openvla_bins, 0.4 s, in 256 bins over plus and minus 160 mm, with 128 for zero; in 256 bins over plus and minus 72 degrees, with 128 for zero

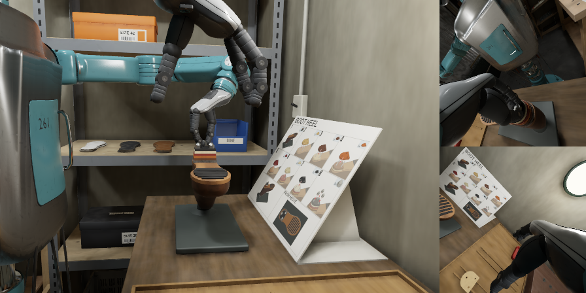R -16 -64 395, -2 99 15, 97 -1 24, 96, tips 15 -12 123, 21 106 124, 4 106 125. L -44 -16 855, -2 99 14, 71 -8 70, 10, tips 15 -31 125, 24 -56 126, 7 -56 126. Base. Camera 314, 2 -99 -15

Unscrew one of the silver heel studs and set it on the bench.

128 128 128 128 128 128 255 128 128 128 128 128 128 128 128 128 128 128 128 130 74 120 0 128 120 125 128 131 127 127 130 127 128 128 128
